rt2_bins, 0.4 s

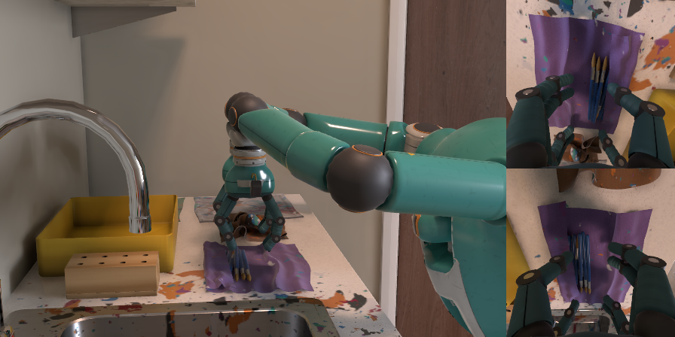R 521 -61 64, -1 0 -100, -100 -1 1, 51, tips 0 -34 145, 12 33 146, -12 33 147. L 524 54 65, 0 0 -100, 100 0 0, 49, tips 0 34 145, 12 -32 146, -12 -32 146. Base. Camera 637 1159 412, -11 -98 -18, -99 11 -1

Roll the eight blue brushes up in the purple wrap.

0 137 127 124 129 135 128 113 128 120 128 128 136 128 128 136 128 136 124 123 127 136 128 114 128 136 128 128 119 128 128 119 128 128 128 128
